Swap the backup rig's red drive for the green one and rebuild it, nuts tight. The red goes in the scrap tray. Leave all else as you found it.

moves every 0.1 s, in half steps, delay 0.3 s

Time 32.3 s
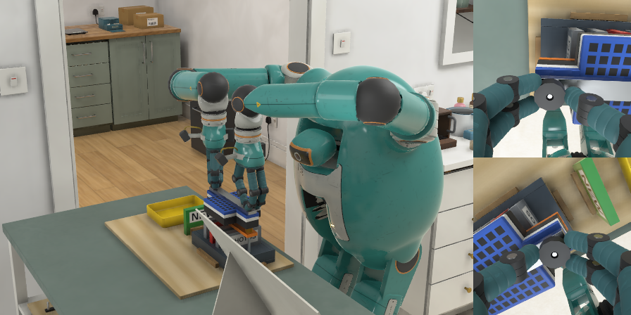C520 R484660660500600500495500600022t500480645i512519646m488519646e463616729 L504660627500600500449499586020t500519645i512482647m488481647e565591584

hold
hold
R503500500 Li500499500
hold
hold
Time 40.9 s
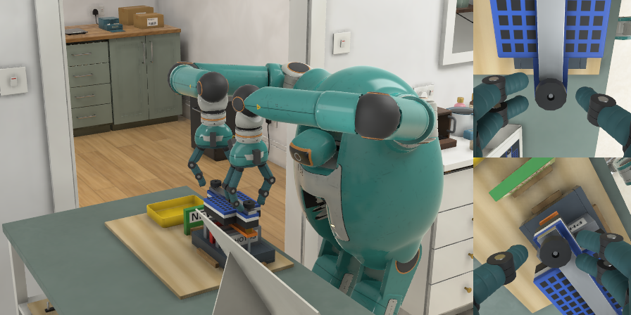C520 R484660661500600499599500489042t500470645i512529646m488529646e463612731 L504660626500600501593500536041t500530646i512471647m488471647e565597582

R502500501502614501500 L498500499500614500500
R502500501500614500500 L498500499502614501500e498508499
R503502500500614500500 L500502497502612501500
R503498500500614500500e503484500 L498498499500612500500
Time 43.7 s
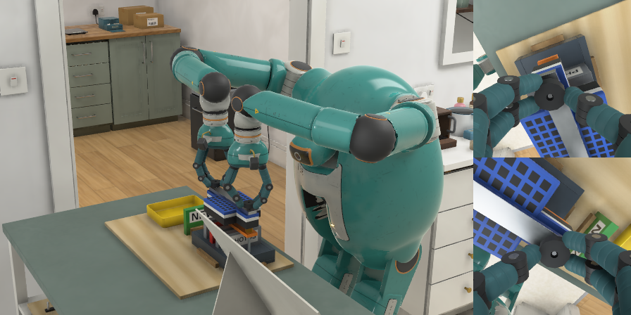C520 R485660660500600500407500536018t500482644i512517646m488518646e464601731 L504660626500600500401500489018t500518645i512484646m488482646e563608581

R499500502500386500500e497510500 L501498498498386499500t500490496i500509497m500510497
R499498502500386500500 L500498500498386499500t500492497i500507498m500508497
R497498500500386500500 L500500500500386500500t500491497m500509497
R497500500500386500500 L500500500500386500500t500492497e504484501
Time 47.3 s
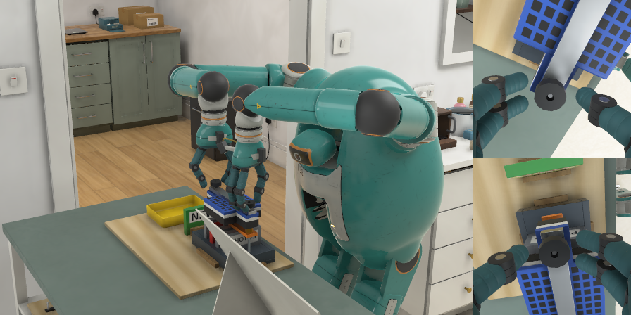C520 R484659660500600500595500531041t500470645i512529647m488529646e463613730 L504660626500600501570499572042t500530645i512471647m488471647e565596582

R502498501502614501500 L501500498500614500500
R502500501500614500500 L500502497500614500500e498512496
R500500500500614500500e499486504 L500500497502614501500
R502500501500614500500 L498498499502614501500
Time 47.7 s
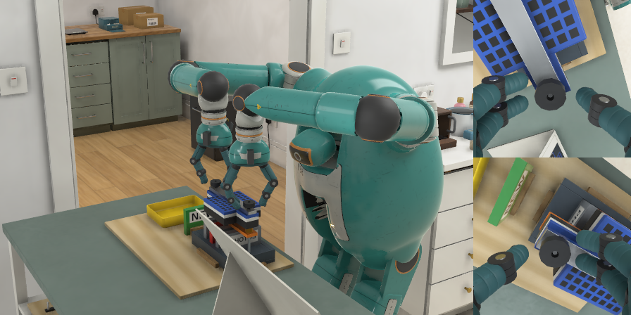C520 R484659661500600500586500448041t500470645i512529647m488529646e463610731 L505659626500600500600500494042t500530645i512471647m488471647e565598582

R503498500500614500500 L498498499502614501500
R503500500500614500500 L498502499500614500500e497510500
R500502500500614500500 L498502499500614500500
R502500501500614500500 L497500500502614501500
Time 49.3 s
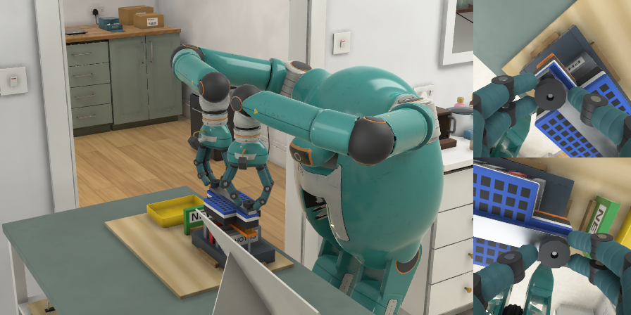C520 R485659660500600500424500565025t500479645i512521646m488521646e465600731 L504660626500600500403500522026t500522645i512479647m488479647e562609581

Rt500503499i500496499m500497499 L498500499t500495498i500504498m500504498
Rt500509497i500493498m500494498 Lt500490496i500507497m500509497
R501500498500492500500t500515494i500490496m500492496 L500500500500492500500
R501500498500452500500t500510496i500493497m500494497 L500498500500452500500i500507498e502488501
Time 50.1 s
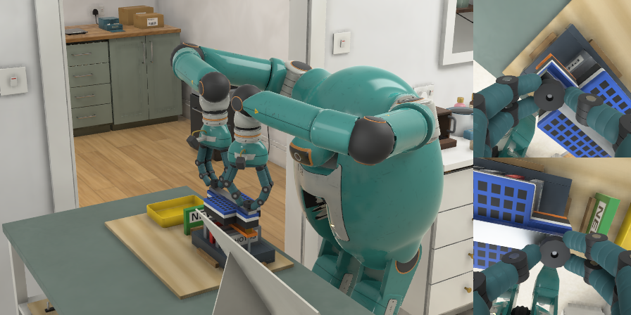C520 R485659660500600500422500563018t500483645i512517646m488517646e465599731 L504660626500600500402500519019t500518645i512483646m488481646e563609581

R499500502500384500500 L501498498500384500500
R499498502500382500500m500494498 L501498498500382500500
R499500502500382500500 L500498500498382499500
R499500502498384499500 L500498500498384499500e503484502
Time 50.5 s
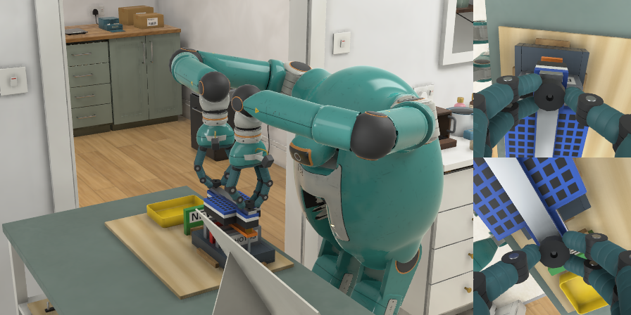C520 R485659661500600500402500481018t500482645i512517646m488517646e464602732 L504660626499600500422500438019t500518645i512483646m488482646e563607580

R499500502498384499500 L502500501500384500500
R499500502500384500500 L502500501500382500500
R497500500500384500500e500506497 L502500501501382498500
R498500499500382500500 L502498501500384497500
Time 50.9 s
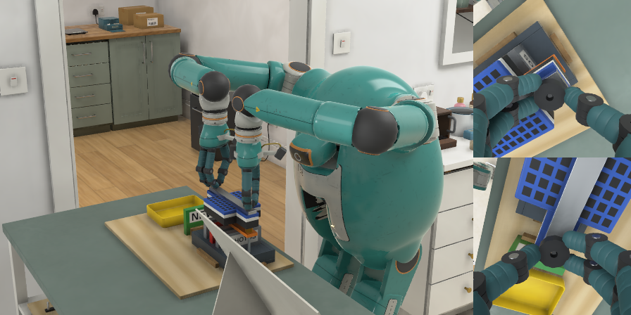C520 R485659661500600500442500418018t500482645i512517646m488517646e463606732 L504660626500600500487500401019t500518645i512483646m488482646e564604581

R498500499500382500500 L502498501498384499500e502482504
R498500499500384500500t500510496i500492497m500492497 L500500503498384499500
R498498499500384500500t500512496i500491497m500491497 L500500503500384500500t500490497m500509497
R498500499500384500500t500513495i500489497m500490497 L499500502500384500500t500489496i500507498m500510497e502484504
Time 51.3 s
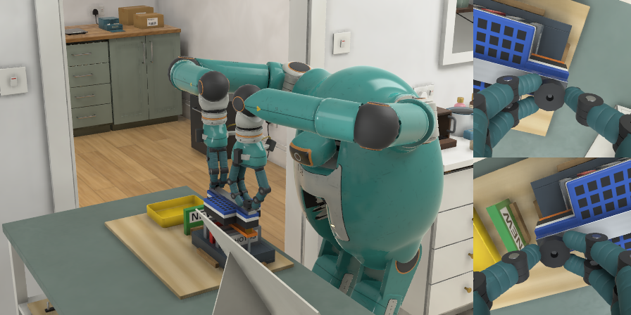C520 R484659661500600500537500407018t500482645i512517646m488517646e463608732 L505660626500600500576500435019t500518645i512483646m488482646e565602581

R498500499498384499500 L500498500498382499500t500488495i500508497m500511496
R500500500498384499500 L499500502498382499500t500487495i500509497
R501500498500384500500i500490496e501504496 L499502502500384500500
R500500497500382500500 L499500502500384500500
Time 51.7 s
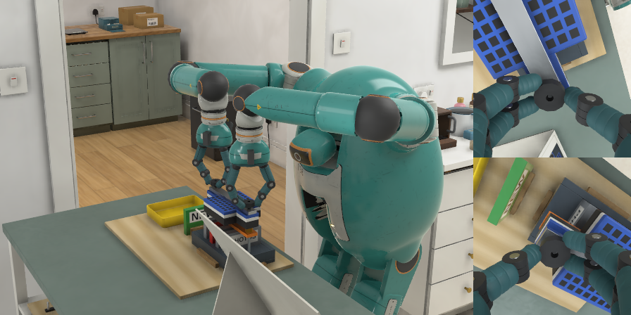C520 R484659661500600500591500458017t500483645i512517646m488517646e463611731 L505660626500600500600500505019t500518645i512483646m488482646e565598582

R501500498500382500500 L499498502498384499500e501478506
R501500498500384500500 L499498502498384499500
R501496498497384500500e500502497 L497496500498384499500
R501494498497384500500 L498496499500384500500
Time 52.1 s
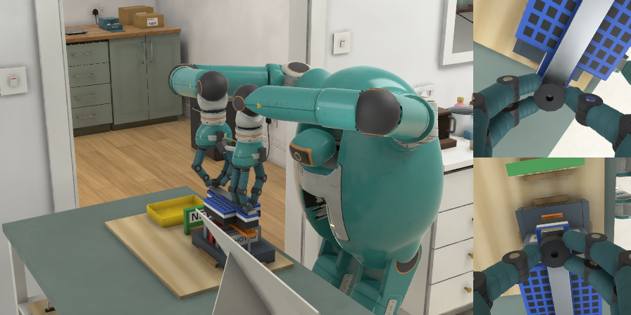C520 R484659660501600500585500553017t500483645i512517646m488517646e463613730 L504660627500600500550500586018t500518645i512483646m488482646e565596583

R502496501500392500500 L500496500500390500500
R502500501500432500500 L500498500500432500500
R500500500500476500500 L499498502500476500500
Rt500511496i500491497m500492497 L500500500t500490496i500507498m500510497
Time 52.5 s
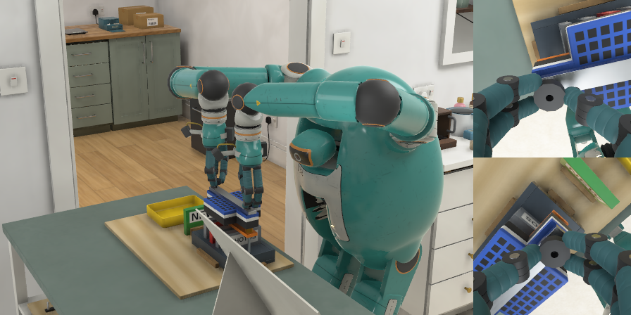C520 R484658660500600500514500599017t500483645i512517646m488517646e463614730 L504659627500600500467500594018t500518645i512483646m488482646e565591584

R500498500500500500500t500508497i500493498m500494498 Lt500492497i500505498m500508497
hold
hold
R500494500 L500494500
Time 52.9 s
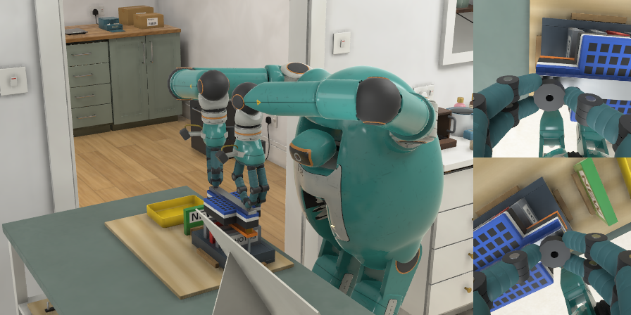C520 R484658660500600500494500600017t500483645i512517646m488517646e463615729 L504659627500600500448500585018t500518645i512483646m488482646e565590584

R500486500 L500486500
R500474500 L500474500e505482506
R497466500500502500500 L498466499500502500500
R479466505500514500500e500470510 L481464489500516500500
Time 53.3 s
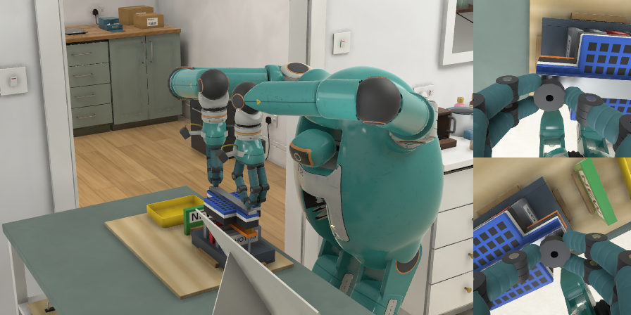C520 R484657660500600500494500600017t500482645i512517647m488517646e463615729 L504658627500600500448500586019t500518645i512483646m488482646e566590584

R457476509501526498500e498462523 L462474478501530498500
R429486513500532500500e496472529 L437488465500536500500
R411496518500532500500e494490533 L421502456499536502500
R404508520500532500500 L418522454500536500500t500491497i500506499m500509498
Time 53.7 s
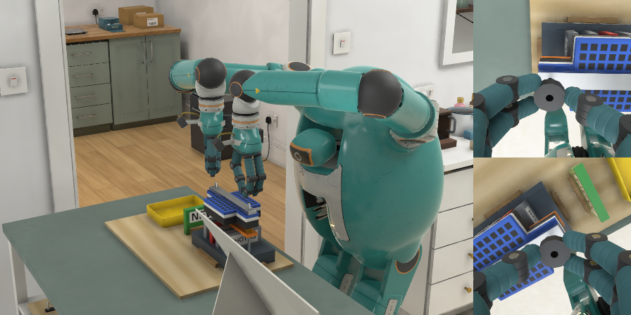C520 R483651661500600500498500600017t500482645i512517647m488517646e463610730 L502652626500600500452499588019t500518645i512483646m488482646e566587586

R403510519500532500500 L421534456502536501500t500489496i500507498m500510497
R410518517500532500500 L441556465500536503500t500488496i500509498m500511497
R418536515502532501500 L460580477499536502500t500487495i500509497m500512496e471544509
R435562512500532503500 L479594488499536502500t500490497i500507498m500510497e482546502
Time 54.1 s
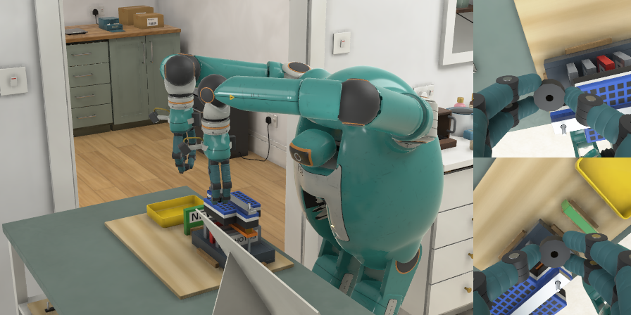C520 R465650664501600500523500597017t500482645i512517647m488517646e462607736 L487652617501600501478500598019t500518645i512483646m488482646e557592589

R457582509499532502500 L492598497500536503500t500491497i500506498m500509497e491548496
R479594505500532500500 L500600500500536503500t500492497
R494594501502532501500 L502596501499536502500i500505498
R501598498502532501500 L502590501500536500500
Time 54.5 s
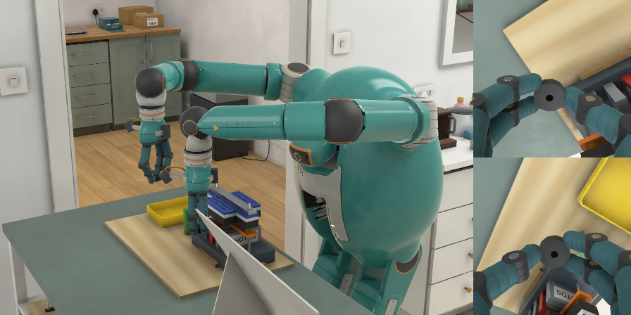C520 R447658667500600500546500589017t500482645i512517647m488517646e461611739 L477668611501600500505500600018t500518645i512483646m488482646e549602591

R502596497499532502500 L500576500500536500500
R501588498499532502500 L498552499500536503500
R502574501500530500500 L500530500500532503500
R500550500500530500500 L500514500500520500500
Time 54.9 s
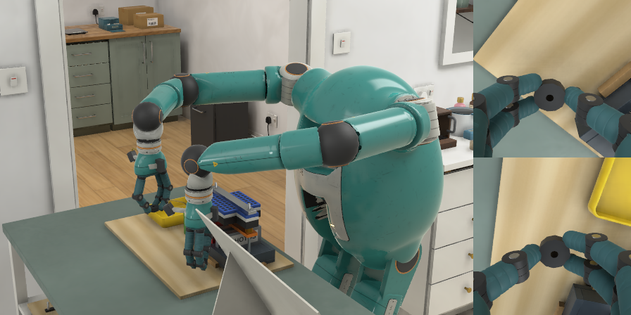C520 R444682668500600500568499573017t500482645i512517647m488517646e460622740 L477691611501600501536499593019t500518645i512483646m488482646e548614591

R500530500500530500500 L502508501
R500514500500520500500 L500504500500500500500t500490496i500506498
R502508501t500507498i500494498m500495498 Lt500493497i500504499m500506498
R500506500t500502499i500498499m500498499 Lt500498500i500501500m500502500
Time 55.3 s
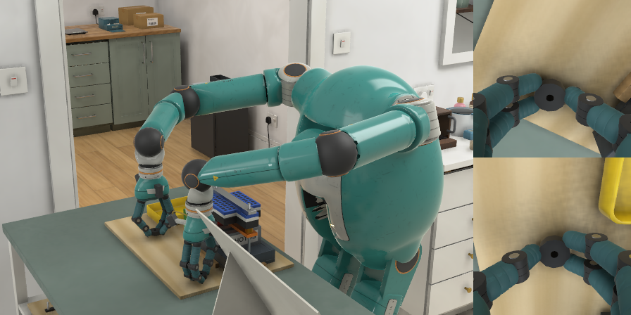C520 R444696668500600500583500555017t500482645i512517647m488517646e461631740 L477697611500600500553500585019t500519645i512483646m488482646e547619591

Rt500499500i500501500m500501500 Lt500501500i500499500m500499500
Rt500498500i500502500m500502500 Lt500502500i500498500m500498500
Rt500496500i500504500m500503500 Lt500503500i500496500m500496500
Rt500495500i500505500m500504500 Lt500503500
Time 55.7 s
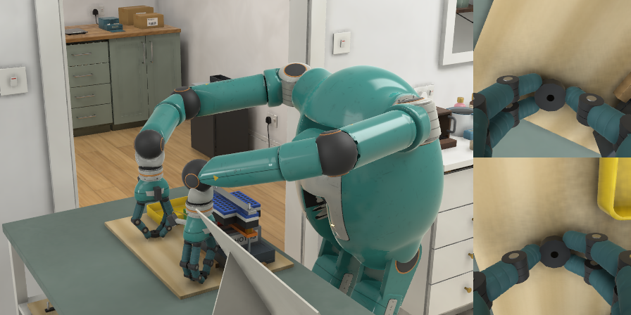C520 R444697668500600500587500550018t500482645i512518646m488517646e461632739 L477697611500600500553500585020t500519645i512483646m488482646e547619591

Rt500495501m500504501 L500502500i500496501m500496501
Rt500495501i500505501m500505501 Lt500503500i500496501m500496501
Rt500494501m500505501 Lt500503500i500495501m500495501
Rt500494502i500505502m500506501
Rt500494502 Lt500500501i500495501m500495501
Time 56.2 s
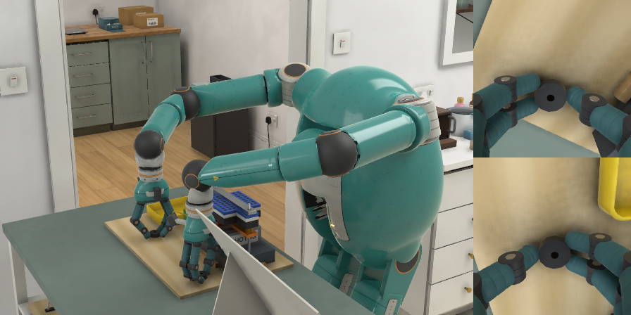C520 R444697668500600500587500550022t500480644i512520645m488519646e461632739 L477697611500600500553500585023t500521645i512481645m488480645e547619591

Rm500505501 Lt500499500i500495501
Ri500505502m500504501 Lm500495502
Lt500504500i500491501m500491502
R502498501t500495502m500502501 L498496499t500513500i500480501m500480501
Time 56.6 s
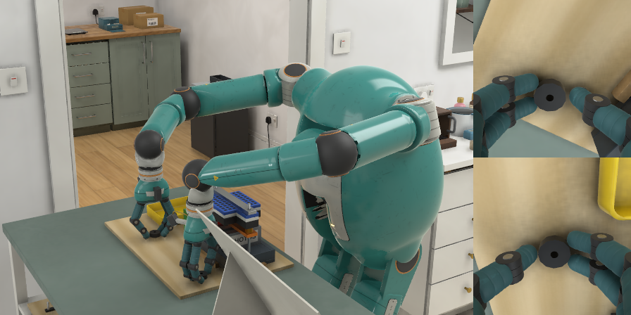C520 R444697668500600500587500550027t500478644i512521646m488522646e461632739 L478697611500600500553500585027t500524645i512480646m488479645e547619591

R502488501i500505502 L500486497t500521501i500469500m500468500e500486500
R499468502m500499500 L500470497t500526500i500467498m500460496e502476497
R498446499t500502500i500498500m500496500 L500454500t500527500i500475499m500472498e504472498
R500432500t500506498i500493498m500496499 L502442501t500521500i500486500m500487500e506470499
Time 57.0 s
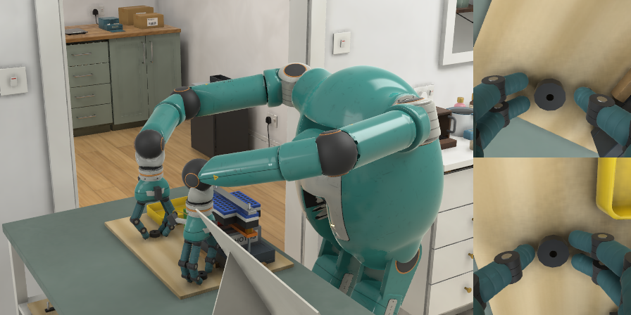C520 R444696668500600500587500550033t500475646i512524647m488525647e461632739 L477697611500600500553500585047t500531645i512466647m488467647e547619591

R500420500t500504499i500495499m500497500 L500428500i500495501e507462500
R502420501i500498499 L500426500m500502501e507462500
R500420503t500501500m500499500 L500426500t500501499e506464502
R507420505 L500424500e506462502
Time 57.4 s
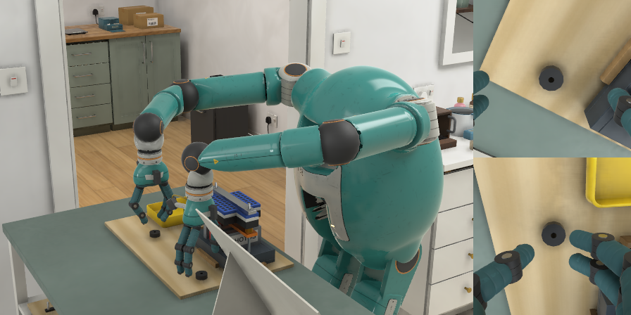C520 R444684668500600500587500550028t500477645i512522647m488522647e460626740 L477685611500600500553500585108t500562646i512437646m488435646e548613590

R516420509 L502422501500502500500e507462505
R527426517 L505426506500504500500e507464505
R535428523 L508426516499508502500
R548444529 L517442532500514500500
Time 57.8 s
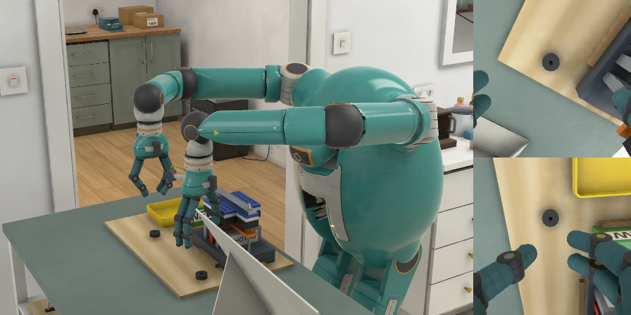C520 R445666669500600500587500550026t500478645i512521647m488521647e460617740 L477669611500600500553500585110t500564645i512437647m488437646e549604591

R556450532500498500500 L525454545497520500500
R559460535e503470537 L530474554496524502500
R560468536e507458539 L533490558498526503500
R554474534e507464532 L533502558499526502500
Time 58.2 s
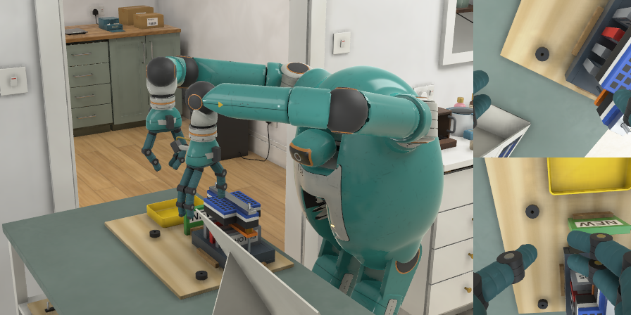C520 R454651674500600500586500550026t500478645i512521647m488521647e460610745 L480654616499600500559501580110t500564645i512437647m488437646e551597591

R546480528e505480523 L533510558499526502500
R532486518 L530512558498526503500
R519492511500500500500 L529510555498524503500
R508498506 L527510549499522502500
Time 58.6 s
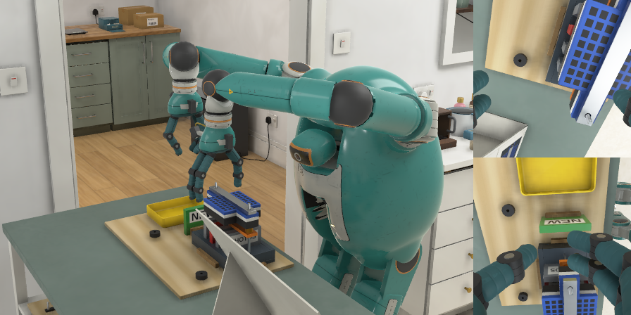C520 R466645681500600500586500551026t500478645i512521647m488521647e461603753 L486652627497600498572504569110t500564645i512437647m488437646e553594591

L521506540500518500500
L513504526500512500500
L508504516500506500500
hold
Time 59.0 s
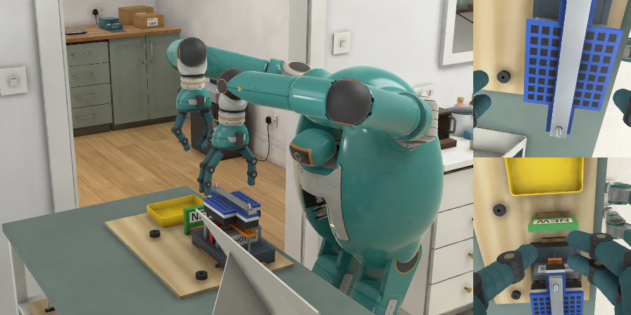C520 R471643684500600500586500551026t500478645i512521647m488521647e462601756 L493654640494600497585507553110t500564645i512437647m488437646e553593592

hold
L500500500500500500500
hold
L500502500
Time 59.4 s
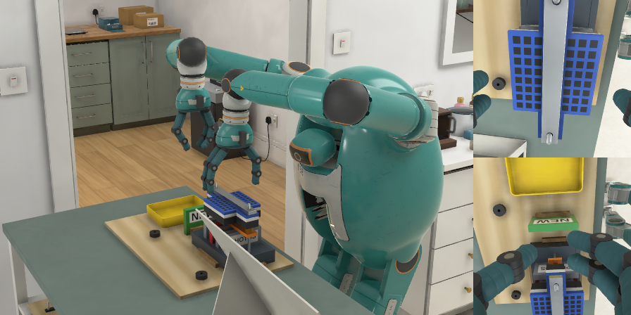C520 R471643684500600500586500551026t500478645i512521647m488521647e462601755 L495655643494600497587507549110t500564645i512437647m488437646e552593593

L500508500
L500518500
L498532499e496510499
L498546499e494516498
L500552500
L499550502
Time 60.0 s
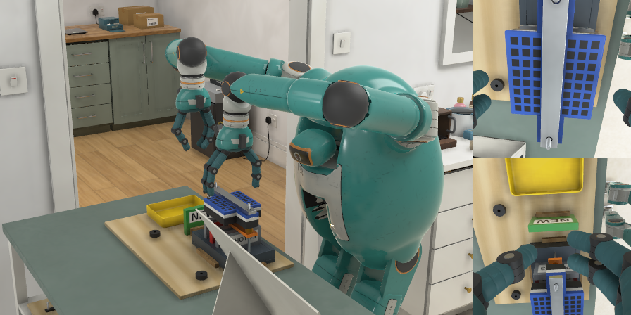C520 R471643684500600500586500551026t500478645i512521647m488521647e462601755 L495657643494600497587507549110t500564645i512437647m488437646e552594592

L498538499
L498524499
L500510500
hold
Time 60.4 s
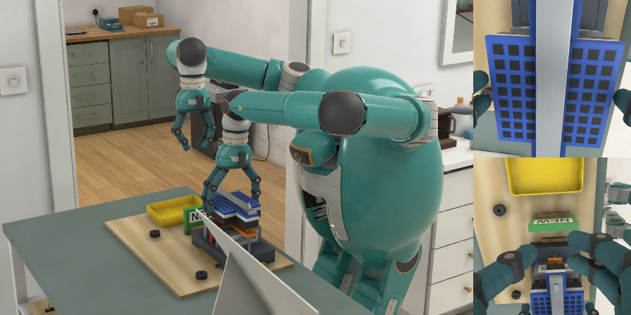C520 R471643684500600500586500551026t500478645i512521647m488521647e462601755 L494668643494600497587507549110t500564645i512437647m488437646e550598592

hold
Lt500496500i500503499m500505500
Lt500488500i500511499m500513500
Li500512500m500513500
Lt500492500i500506500m500506500
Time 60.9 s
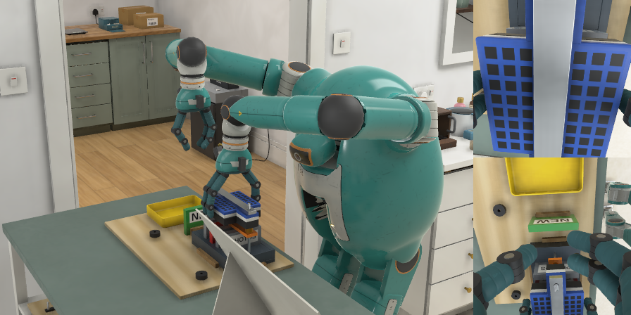C520 R471643684500600500586500551026t500478645i512521647m488521647e462601755 L494670643494600497587507549109t500564645i512437647m488437646e550600592

Lt500501501i500502501m500502501
Lt500496502i500505501m500505501
Lt500491502i500509501m500509501
Lt500490502i500508501
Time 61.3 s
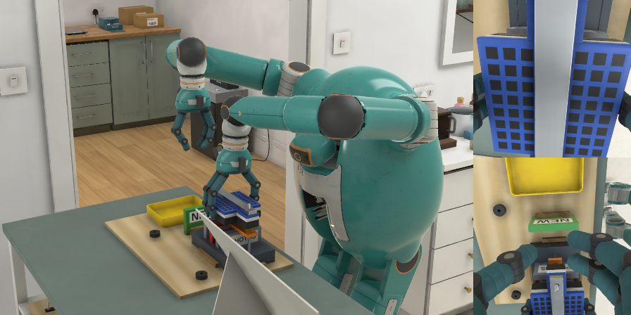C520 R471643684500600500586500551026t500478645i512521647m488521647e462601755 L494670643494600497587507549096t500558645i512444646m488444646e550600592

Lt500488501i500511501m500511501
L500500500
Lt500488500
hold
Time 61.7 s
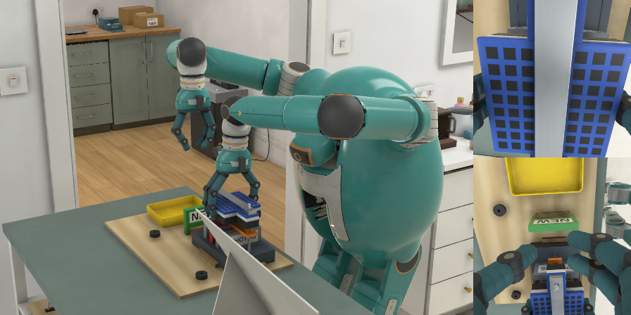C520 R471643684500600500586500551026t500478645i512521647m488521647e462601755 L494670643494600497587507549096t500558646i512445647m488445646e550600592

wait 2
L502494501
L502488501
L500480500
L500472500
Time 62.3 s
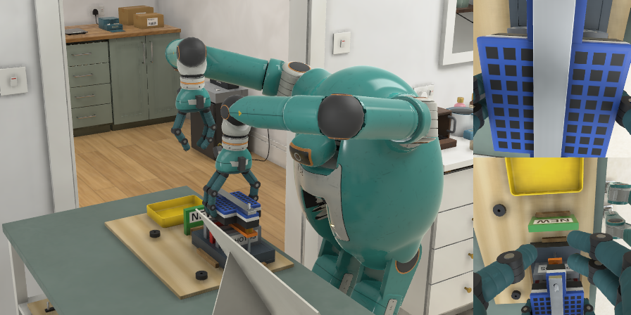C520 R471643684500600500586500551026t500478645i512521647m488521647e462601755 L494670643494600497587507549095t500558646i512446647m488446647e550600592

L502466501
L502462501
L500462500
L500462500
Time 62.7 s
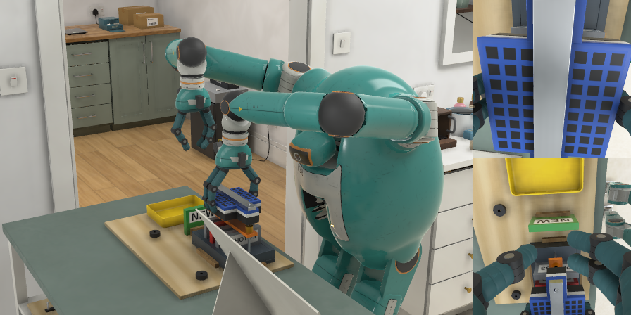C520 R471643684500600500586500551026t500478645i512521647m488521647e462601755 L494666643494600497587507549095t500558646i512445647m488446647e550598592

L502466501
L500470500
L500478500
L500486500e502486504
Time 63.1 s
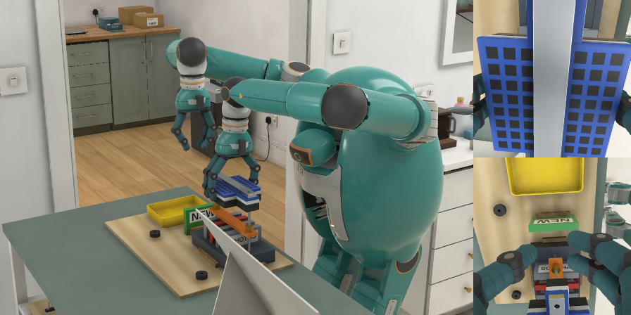C520 R471643684500600500586500551026t500478645i512521647m488521647e462601755 L494659643494600497587507549095t500558646i512446647m488446647e551595592

hold
L500496500
hold
hold
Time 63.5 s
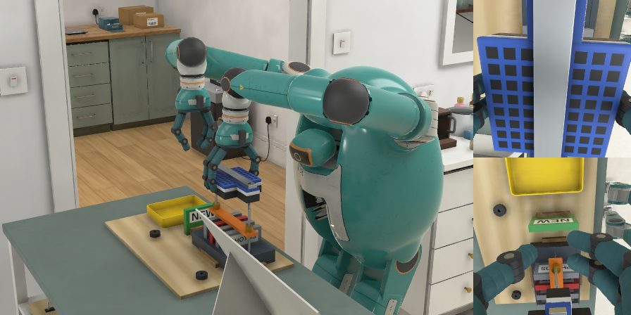C520 R471643684500600500586500551026t500478645i512521647m488521647e462601755 L494654643494600497587507549095t500558646i512446647m488446647e552592593

L503498495
L509498491
L516498482
L524500473
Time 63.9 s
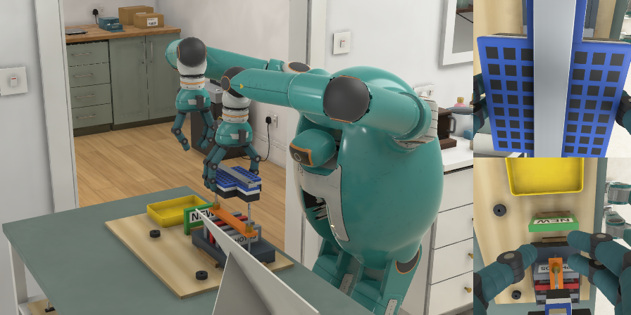C520 R471643684500600500586500551026t500478645i512521647m488521647e462601755 L494654643494600497587507549095t500558646i512446647m488446647e552592593

L533498464
R501500498 L539498456
R503502495 L544498448
R506504492 L550498444
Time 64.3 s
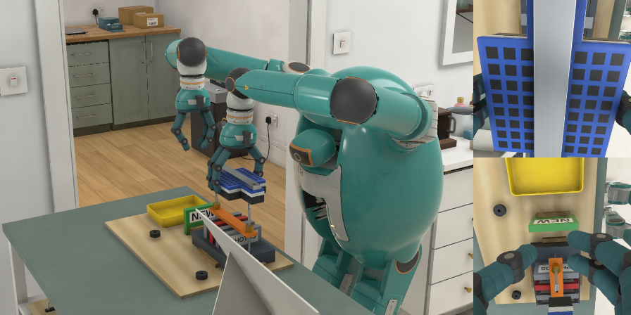C520 R471643684500600500586500551026t500478645i512521647m488521647e462601755 L498654639494600497587507549095t500558646i512446647m488446647e556592590

R510506483501500498500 L549498444
R515508476 L550498444e571498472
R520514465501500498500 L549498444e573496476
R525516459501500498500 L550498444
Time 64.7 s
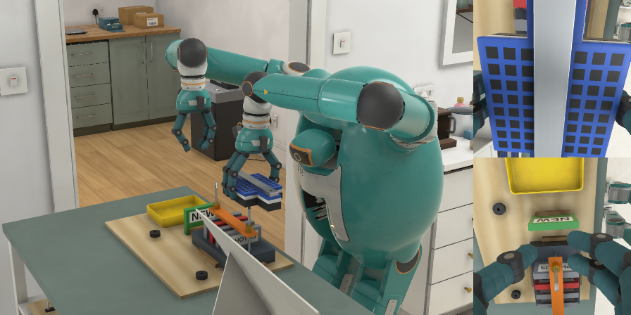C520 R471644683500600500586500551026t500478645i512521647m488521647e462602754 L507653629493600497587507549095t500558646i512446647m488446647e568593582

R529520452502500497500 L549500444
R529518449 L548496446
R528518451501498498500 L546496449
R527516455502498497500 L542498451
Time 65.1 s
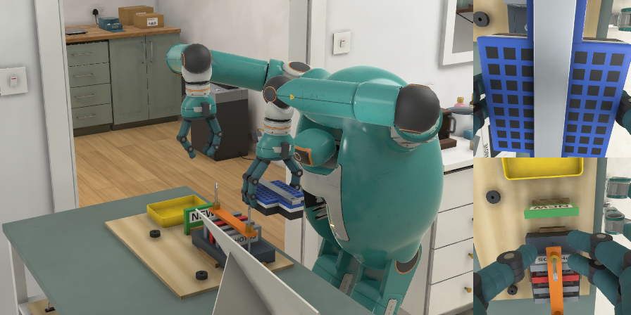C520 R475646676502600501586498550026t500478645i512521647m488521647e461603746 L518653616493600497587507549095t500558646i512446647m488446647e584593576

R521514463 L533498460
R515512472e507500473 L526498470
R510508483498500499500e504498483 L518498481
R505504489 L511498488
